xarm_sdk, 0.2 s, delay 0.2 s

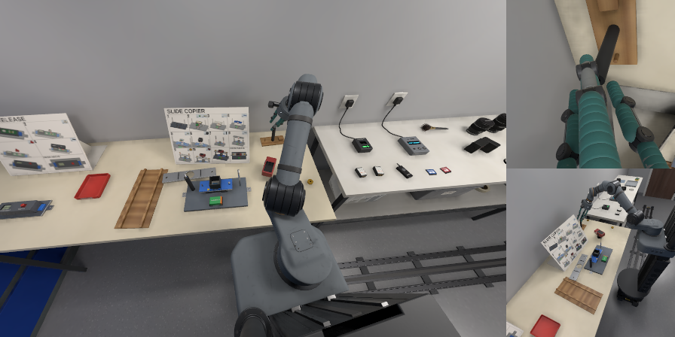R 740 -146 129, 42 20 -88, -80 -38 -47, 39. Base. Head -13 54. Camera 12 151 760, 58 -14 -80, -23 -97 0
arm.set_servo_cartesian([740.4, -145.8, 129.2, -152.1, -0.1, -64.3])
arm.set_gripper_position(262)
base.move(0.0, 0.0, 0.0)
head.move(-13.3, 53.6)

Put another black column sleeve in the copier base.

arm.set_servo_cartesian([740.7, -144.8, 127.2, -152.0, -0.2, -64.4])
